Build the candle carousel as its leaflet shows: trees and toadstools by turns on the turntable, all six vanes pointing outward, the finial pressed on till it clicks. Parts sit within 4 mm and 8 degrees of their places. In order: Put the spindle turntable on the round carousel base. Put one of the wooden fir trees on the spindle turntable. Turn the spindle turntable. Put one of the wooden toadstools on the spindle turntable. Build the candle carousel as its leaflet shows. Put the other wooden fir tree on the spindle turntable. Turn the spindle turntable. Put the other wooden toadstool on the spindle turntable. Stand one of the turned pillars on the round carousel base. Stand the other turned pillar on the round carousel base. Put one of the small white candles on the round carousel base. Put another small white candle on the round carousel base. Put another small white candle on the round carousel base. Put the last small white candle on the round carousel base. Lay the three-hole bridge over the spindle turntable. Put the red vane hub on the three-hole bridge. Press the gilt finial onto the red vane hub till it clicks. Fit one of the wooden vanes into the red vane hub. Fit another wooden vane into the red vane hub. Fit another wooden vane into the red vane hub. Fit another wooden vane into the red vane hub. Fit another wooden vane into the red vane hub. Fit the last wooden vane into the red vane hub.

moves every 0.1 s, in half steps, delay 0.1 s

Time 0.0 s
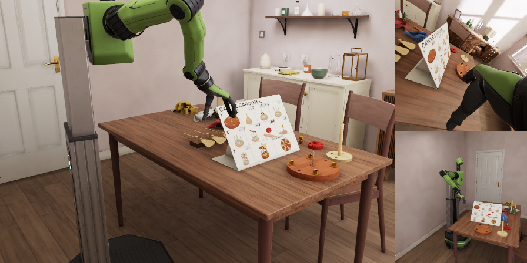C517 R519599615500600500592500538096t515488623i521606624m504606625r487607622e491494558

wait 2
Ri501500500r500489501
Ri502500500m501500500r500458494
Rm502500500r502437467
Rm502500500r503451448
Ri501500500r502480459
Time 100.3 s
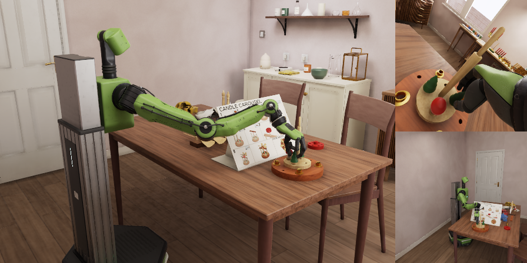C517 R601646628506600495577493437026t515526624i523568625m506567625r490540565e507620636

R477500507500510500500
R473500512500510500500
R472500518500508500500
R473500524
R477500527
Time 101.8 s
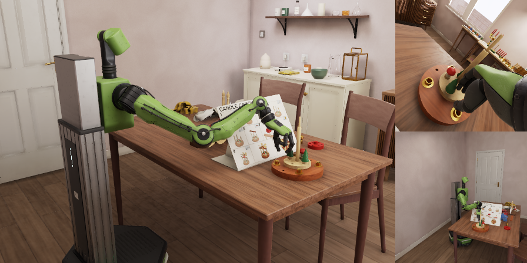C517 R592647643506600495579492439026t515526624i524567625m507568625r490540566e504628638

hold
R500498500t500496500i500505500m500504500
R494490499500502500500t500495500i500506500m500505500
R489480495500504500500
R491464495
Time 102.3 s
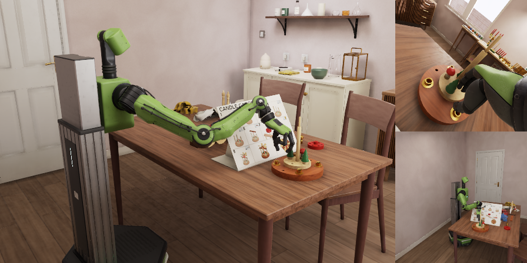C517 R592645642506600495578492438035t515522624i524572625m507572625r490540566e504628638

R494446497500500500500
R494426497500496502500
R493412495501494504500
R483402490504494512500
R472402486508496517500
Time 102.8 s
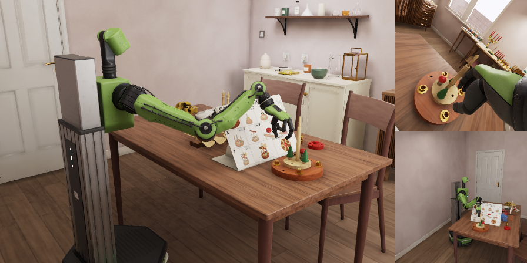C517 R589625641502600496580496440036t515521624i523573625m507573625r490540566e509618639

R472406490513494520500
R480412499519492520500
R495412521524488513500
R506414542527484504500
R509422565526482501500
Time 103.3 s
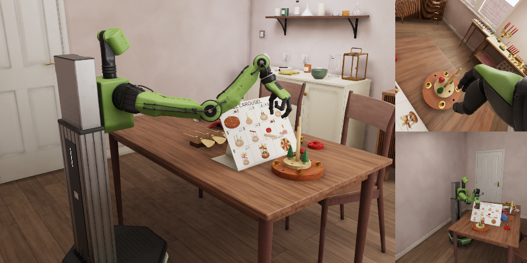C517 R585603643489599512584516447036t515521624i523573625m507573625r490540566e514601643

R505432580522482501500
R502446593516482500500
R499456599512482498500
R496468603510480501500
R492476606506480501500
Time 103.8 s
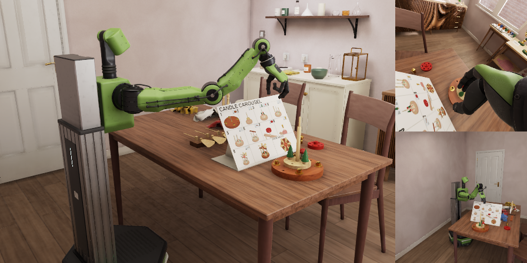C517 R584587669483595526591525468036t515521624i523573625m507573625r490540566e515583659

R490490608504482499500
R493500610502482498500
R504506608501482490500
R516508607502482484500
R520514606503484479500
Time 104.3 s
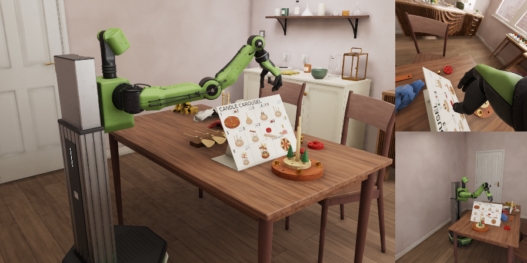C517 R584587698485596525597519484037t515521624i523573625m507573625r490540566e513583674

R516518607503484479500
R512526605504484481500
R508532604504484483500
R504540602504484483500
R499544601504486485500
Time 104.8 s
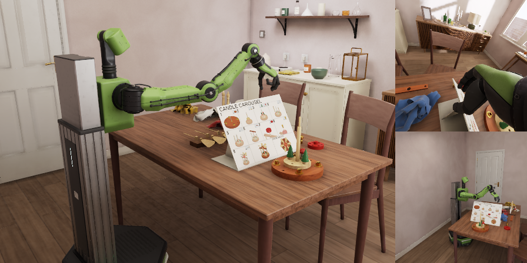C517 R587594722496596526600505498037t515521624i523573625m507573625r490540566e510589685

R493550600506486485500
R489554596506486487500
R484560591507486489500
R481562587507486491500
R477566584507486491500
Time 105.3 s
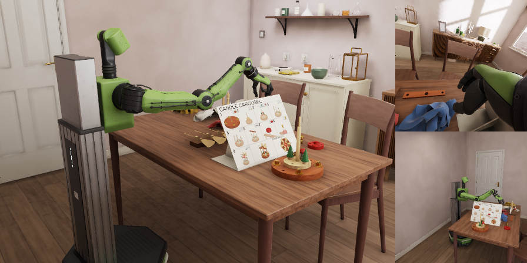C517 R583610750504595531599492512037t515521624i523573625m507573625r490540566e504603697

R472570578507488493500
R467574573507488495500
R467572567508488497500
R467566557506490497500
R470558546506492499500
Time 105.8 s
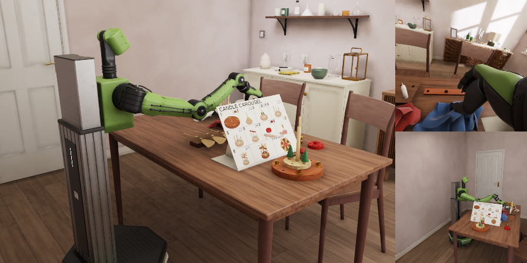C517 R575629768504593537597487522037t515521624i523573625m507573625r490540566e496616703

R474548534504494499500
R479538523
R489522512
R496506503500500500500
hold
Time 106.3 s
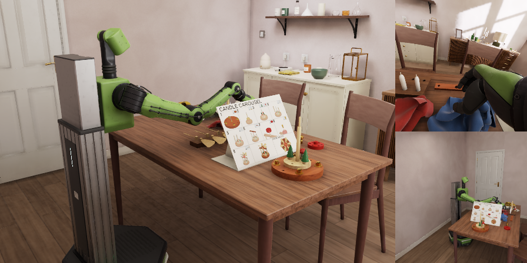C517 R571637774503592539596486525037t515521624i523573625m507573625r490540566e493622704

hold
B501500501
B508500504
B521500510
R503504504 B537501517
B549501524
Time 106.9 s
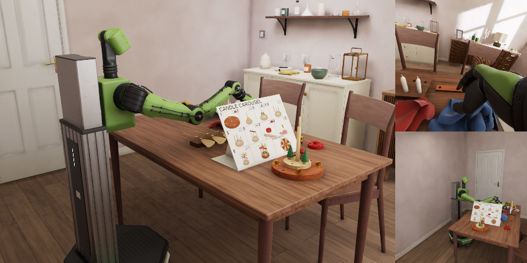C517 R572636777503592539596486526037t515521624i523573625m507573625r490540566e495622707

R503506508 B557501527
B559501528
R498498500500500500500 B557502528
B551501525
B541501519
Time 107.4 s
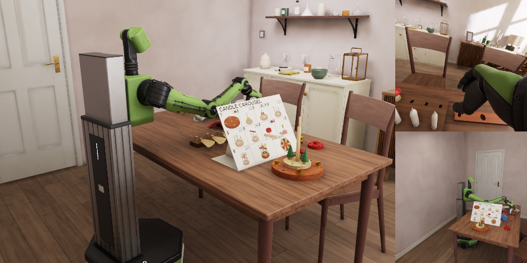C517 R584637815498592539593487535037t515521624i523573625m507573625r490540566e514622737

R499498496 B527500512
hold
R497494494
hold
hold
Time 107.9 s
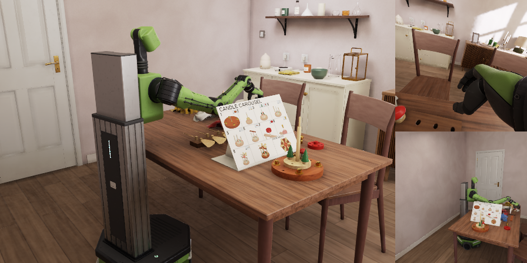C517 R587636829497592539591486539037t515521624i523573625m507573625r490540566e521622749

hold
hold
hold
R489502512500496500500
R479506525500494500500
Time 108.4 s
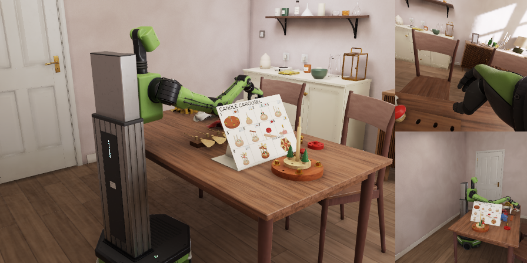C517 R587637829497592539591486539037t515521624i523573625m507573625r490540566e520622749

R468510535500490498500
R461514542500488498500
R454522549502486498500
R447524556501484496500
R445526556501484496500
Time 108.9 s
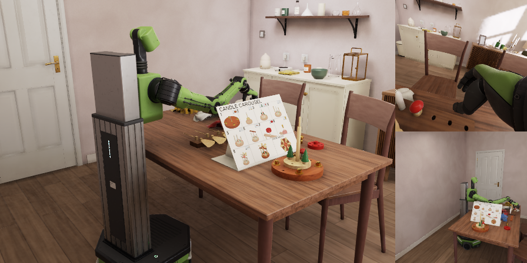C517 R579640839495592539587485547037t515521624i523573625m507573625r490540566e516622753

R446524552502484498500
R453520543500488500500
R460514536500490500500
R469508526502492500500
R476506519
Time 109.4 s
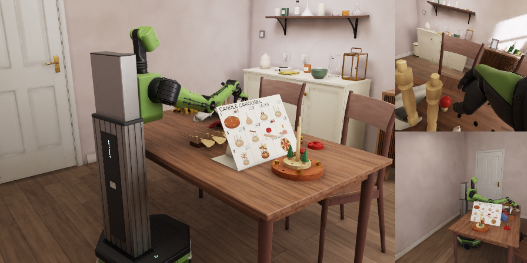C517 R565646852491592538579483558037t515521624i523573625m507573625r490540566e509621758

R487502510500498500500
hold
hold
R500500500500500500500
hold
hold
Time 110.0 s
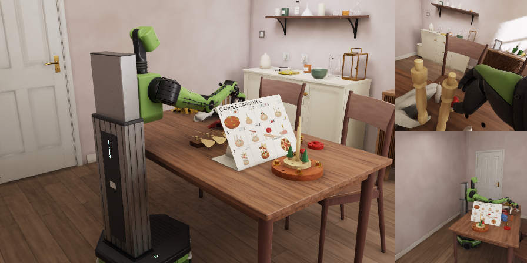C517 R563647853490592538578483560037t515521624i523573625m507573625r490540566e509620759

hold
R496508503
R493520507500498500500
R491530509
R493530509500498500500
R495524507
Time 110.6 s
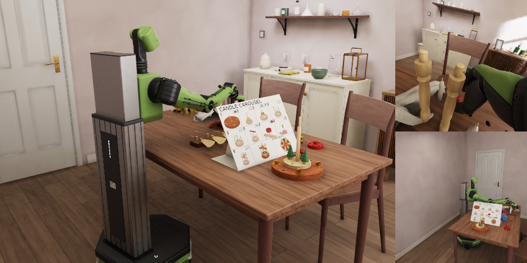C517 R561651855490592538578483560037t515521624i523573625m507573625r490540566e508621759

R497516504
R498508502
R498504500
hold
hold
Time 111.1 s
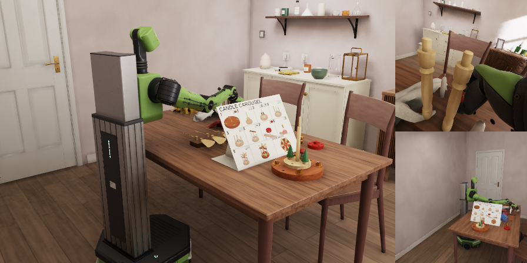C517 R561654855490592538578483561037t515521624i523573625m507573625r490540566e508621759

Rt500505500i500496500m500496500
Rt500506500i500495500m500495500
Rt500506500i500495500m500495500
Rt500505500i500495500m500495500
Rt500501500i500499500m500499500
Rt500506498i500498499m499498499
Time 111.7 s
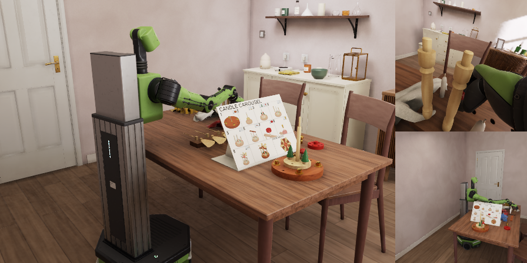C517 R561654855490592538578483561027t515525625i524568626m507568626r490540566e508621759

R500500500t501510497i500496498m499496498r500500497
Rt501511497
Ri499495499m500495498r500500497
Rr500500497
hold
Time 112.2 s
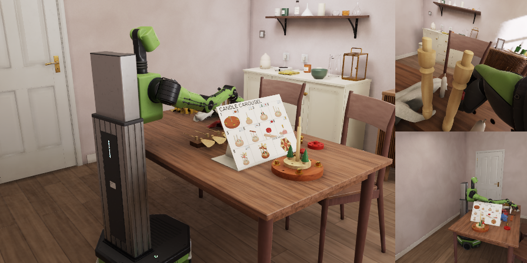C517 R561654855490592538578483561025t515527624i524568625m506568625r490540561e508621759

Rt500509498r500500497
hold
R500498500r500501497
R500488500
R502478498
R507470489r500501499
R513468480500502500500
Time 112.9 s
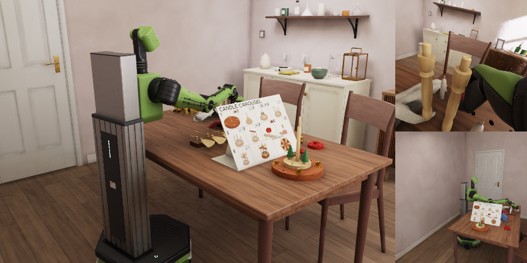C517 R561652855490592538578483561025t515527624i524568625m506568625r490541557e508620760

R517476476500504500500
R517486476500504500500r499501499
hold
R503498496
R500500500500500500500
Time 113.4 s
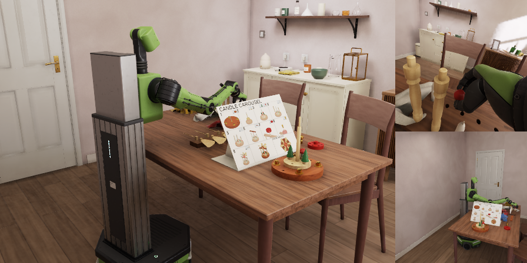C517 R564647850491592539579483558025t515527624i524568625m506568625r489543556e509623757

R500500500
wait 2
R507490491500502500500
R514478482498504500500
R518468467498506500500
R518464457498508500500
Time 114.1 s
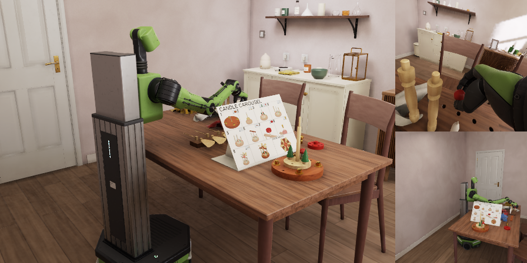C517 R567643847492592538581483557025t515527624i524568625m506568625r489543556e510624756

R519464443498510500500
R519462433498512500500
R524462422498514500500
R526460420498516500500
R526462422498516500500
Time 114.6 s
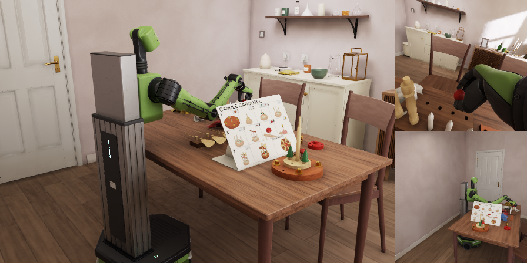C517 R573634830495592538586484549025t515527624i524568625m506568625r489543556e513630751

R526462426498516500500
R525466434498514500500
R523472446498514500500
R518478457498510502500
R514482468498508502500
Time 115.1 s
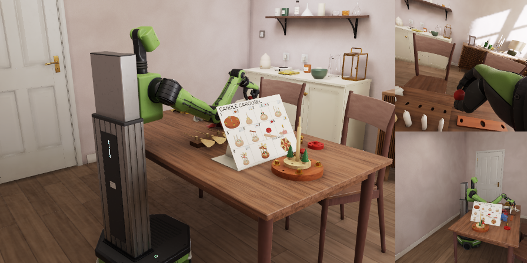C517 R580625812500593538592485536025t515527624i524568625m506568625r489543556e520632743

R508488481500504500500
hold
hold
hold
B497500504
R500500500500500500500 B487500515
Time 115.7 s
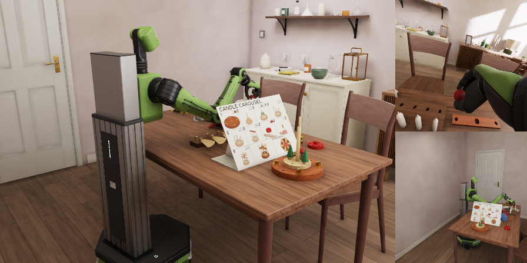C517 R581623810501593538593485534025t515527624i524568625m506568625r489543556e521632742

B472499531
R494494501 B458498545
B448498555
B442497562
R500500498 B440497567
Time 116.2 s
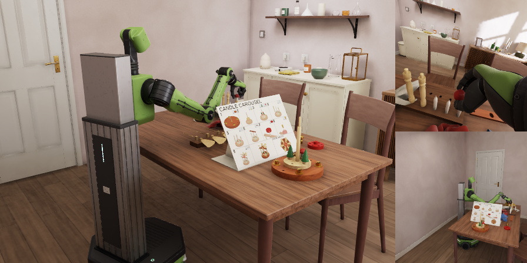C517 R555623818496593537587485547025t515527624i524568625m506568625r489543556e505631743

B441497567
R498500500 B447497561
B456498551
R502504502 B468499536
R504504501 B482500519
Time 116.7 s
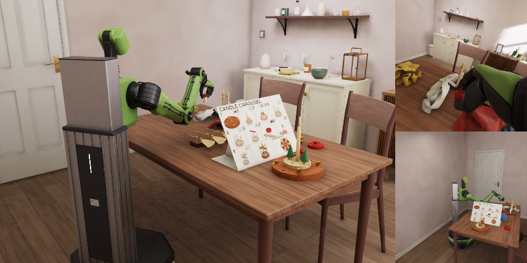C517 R506623821487593535573485567025t515527624i524568625m506568625r489543556e475632736

R504502501 B495500504
R504502503 B502500489
B505500476
B506500462
R499498496 B508500450
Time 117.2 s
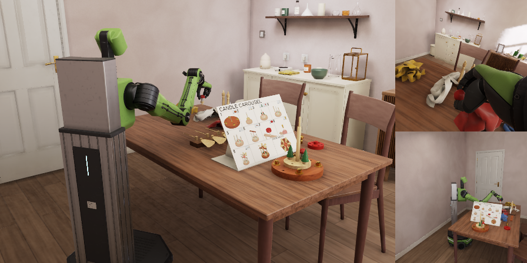C517 R509623818488593535575485565025t515527624i524568625m506568625r489543556e477632733

R502500498 B509500439
B509499431
R502500500 B510499426
B510499425
B510499426
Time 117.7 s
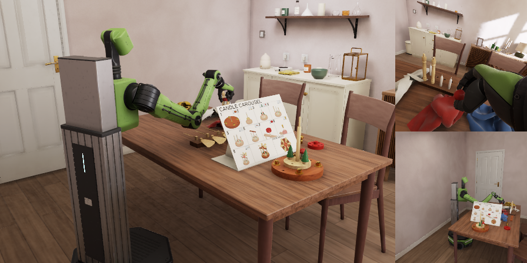C517 R543623791496593537588485546025t515527624i524568625m506568625r489543556e492632717

B509499429
R500500498 B509499435
R500500498500500500500 B507499445
R498500500 B506500456
B504500468
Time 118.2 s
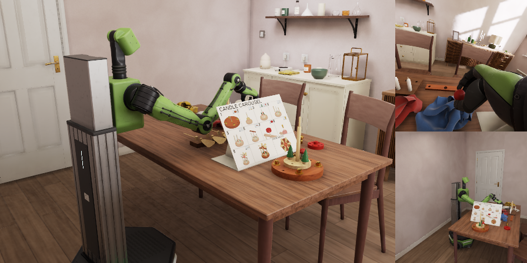C517 R572623755506593537596485523025t515527624i524568625m506568625r489543556e504632696

R498498502 B502500481
hold
R498498502
hold
hold
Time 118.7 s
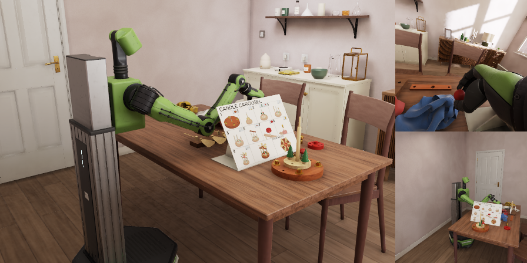C517 R577623746508593537597485517025t515527624i524568625m506568625r489543556e506632690

hold
R500482500
R498462500500500500500
R498440502
R498428502
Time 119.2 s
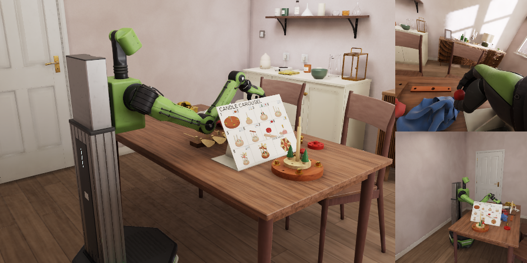C517 R577618746508593537597485517025t515527624i524568625m506568625r489543556e507629691

R500412502500498500500
R500400502
R502392500
R505392493
R511394480500504500500
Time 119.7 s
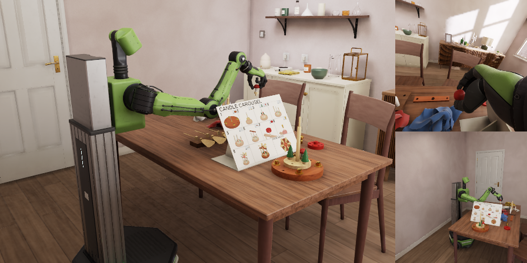C517 R577593746507593537597485518025t515527624i524568625m506568625r489543556e512611695

R518400465500506500500
R525412448500510500500
R531424433500512500500t499509498i499494499
R536438421500514500500
R536450410500514500500
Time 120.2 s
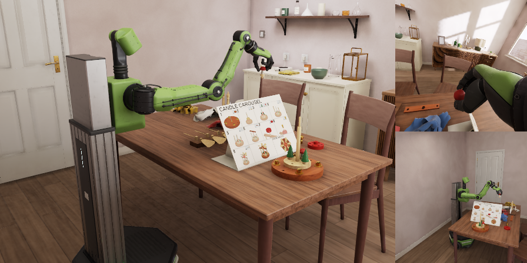C517 R584569734510593536598486510025t514527624i523567625m506568625r489543556e517589692

R535462402500516500500
R535472400500516500500
R533482397500518498500
R528488395500518498500
R526496394500518500500
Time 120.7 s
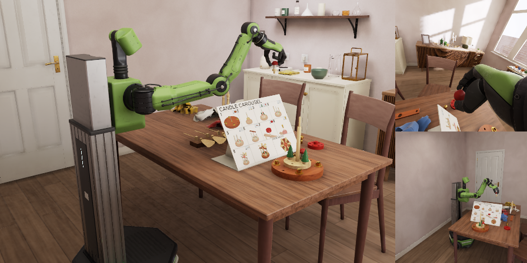C517 R594561708515593534599485495025t514527624i523567625m506568625r489543556e523580679

R522498394500518500500
R518504393500520500500t502509498i499495499
R516508393500520500500
R514512391500522500500
R510516392500522500500
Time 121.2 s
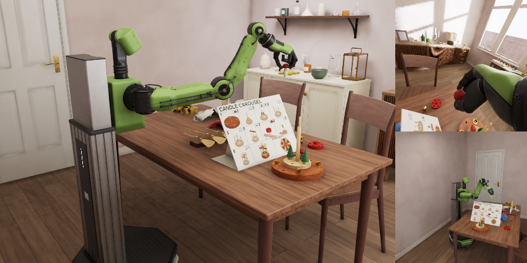C517 R600561680521593531596486477025t515527624i523567625m506568625r489543556e526581664

R504520393500524500500
R500524395500526500500
R496526396500528500500
R492532398500530500500
R489538403500532500500
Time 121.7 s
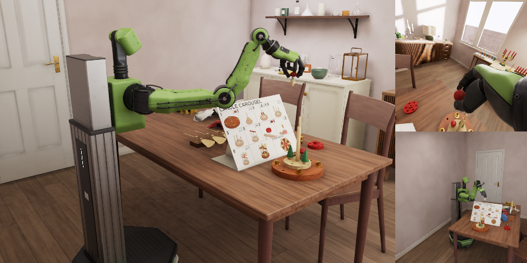C517 R601567651528593525588486455025t515527624i523567625m506567625r489543556e528587648

R486544409500534502500
R483550422500536502500
R483558434500536500500
R485570448498536500500
R487580461500536502500
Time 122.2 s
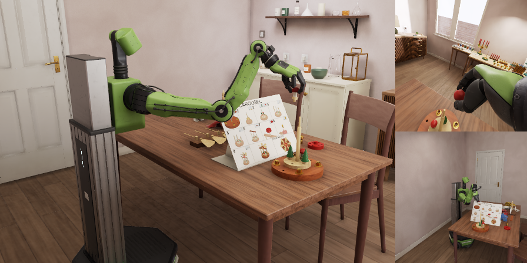C517 R598580630534593515569486429025t515527624i523567625m506567625r489543556e525599632

R491592479500534502500
R495602493500530500500
R500608502498524500500
R503608508500518502500
R504608514500514502500
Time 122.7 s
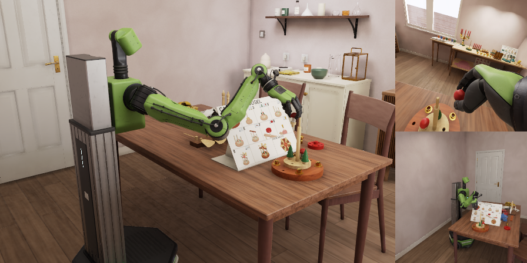C517 R597606626537593505547486413025t515527624i523567625m506567625r489543556e519615623

R504606516500510502500
R504602516
R504594514500502500500
R501582510
R501566508
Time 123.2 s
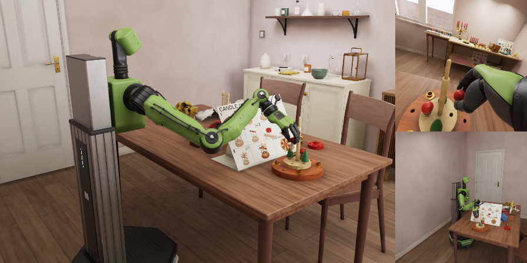C517 R598635629536593503542487410025t515527624i523567625m506567625r489543556e512630621

R501550504
R500536502
R500518502
hold
hold
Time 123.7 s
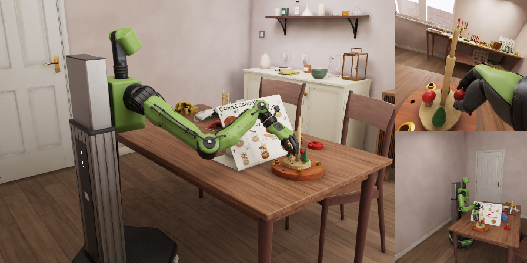C517 R598643630536593503542487410025t515527624i523567625m506567625r489543556e509633620

hold
R500500500
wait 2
R500500500
R500504502
R502506502500498500500
R502506502
R500506500
R498506500
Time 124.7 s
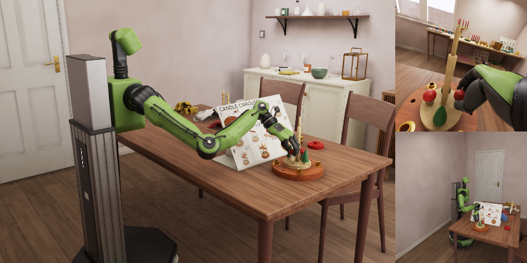C517 R599645630536593504543487411025t515527624i523567625m506567625r489543556e509634620

R500506500
R500508500
R500512500
R498512500
R500510500t501507499i500495499m500497500
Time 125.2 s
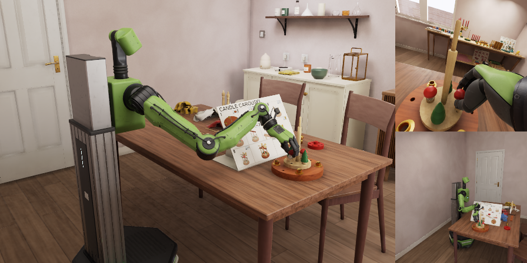C517 R599647630536593504543487411021t515529624i523565625m506566624r489543556e509634620

R500510502
R500510502t500505499i500496499
Rt499505499i499495499
Ri499494498m500496498
R500500500
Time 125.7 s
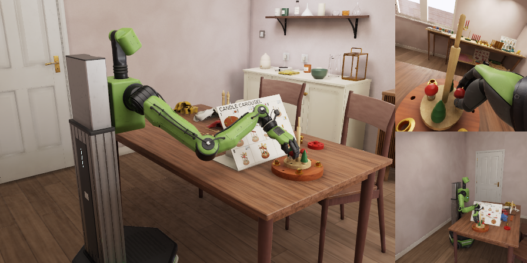C517 R599648630537593504543487411020t517531624i524566626m506565625r489543556e508635620

hold
hold
hold
hold
hold
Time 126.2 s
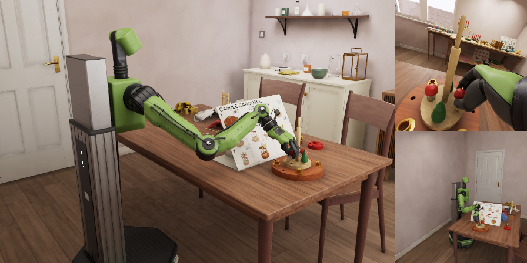C517 R599648630536593504543487411020t516530624i523565625m506565624r489543556e508635620

R498504500
R498508498
R498512498
R500516498t497506498i499495499
R500516500
